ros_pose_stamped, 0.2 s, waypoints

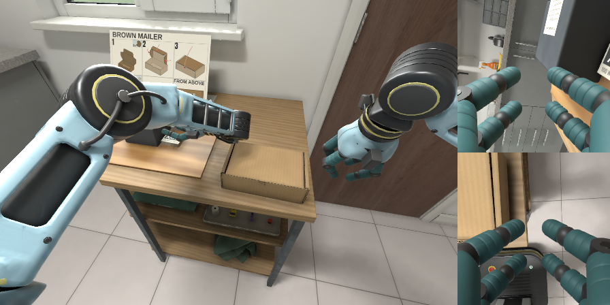R 469 -161 144, 28 -1 -96, -5 -100 0, 14, tips 19 -15 131, 19 15 131, -19 15 131, -19 -15 131. L 581 295 119, 12 98 -17, 20 -19 -96, 23, tips 19 20 131, 19 -19 131, -19 -19 132, -19 19 131. Base. Head 11 43. Camera 135 16 459, 72 15 -68, 20 -98 0
right_pose: {position: {x: 0.4688, y: -0.1610, z: 0.1436}, orientation: {x: 0.990, y: -0.026, z: 0.141, w: 0.003}}
right_gripper: {position: 0.0142}
right_thumb: {thumb_x: 0.0187, thumb_y: -0.0152, thumb_z: 0.1313}
right_index: {index_x: 0.0186, index_y: 0.0152, index_z: 0.1313}
right_middle: {middle_x: -0.0186, middle_y: 0.0155, middle_z: 0.1308}
right_ring: {ring_x: -0.0186, ring_y: -0.0146, ring_z: 0.1309}
left_pose: {position: {x: 0.5813, y: 0.2953, z: 0.1191}, orientation: {x: -0.764, y: -0.037, z: -0.111, w: 0.635}}
left_gripper: {position: 0.0226}
left_thumb: {thumb_x: 0.0186, thumb_y: 0.0195, thumb_z: 0.1313}
left_index: {index_x: 0.0186, index_y: -0.0193, index_z: 0.1311}
left_middle: {middle_x: -0.0186, middle_y: -0.0193, middle_z: 0.1315}
left_ring: {ring_x: -0.0186, ring_y: 0.0193, ring_z: 0.1311}
base: {forward: 0.0000, left: 0.0000, turn_left: 0.000}
head: {pan: 0.201, tilt: 0.749}

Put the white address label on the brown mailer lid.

right_pose: {position: {x: 0.4689, y: -0.1613, z: 0.1434}, orientation: {x: 0.990, y: -0.026, z: 0.140, w: 0.003}}
right_gripper: {position: 0.0141}
right_thumb: {thumb_x: 0.0187, thumb_y: -0.0150, thumb_z: 0.1316}
right_index: {index_x: 0.0186, index_y: 0.0150, index_z: 0.1315}
right_middle: {middle_x: -0.0186, middle_y: 0.0156, middle_z: 0.1307}
right_ring: {ring_x: -0.0186, ring_y: -0.0145, ring_z: 0.1310}
left_pose: {position: {x: 0.5800, y: 0.3170, z: 0.1117}, orientation: {x: -0.754, y: -0.100, z: -0.090, w: 0.644}}
left_gripper: {position: 0.0225}
left_index: {index_x: 0.0186, index_y: -0.0190, index_z: 0.1310}
left_middle: {middle_x: -0.0186, middle_y: -0.0192, middle_z: 0.1315}
left_ring: {ring_x: -0.0186, ring_y: 0.0198, ring_z: 0.1316}
base: {forward: 0.0001, left: 0.0000, turn_left: 0.000}
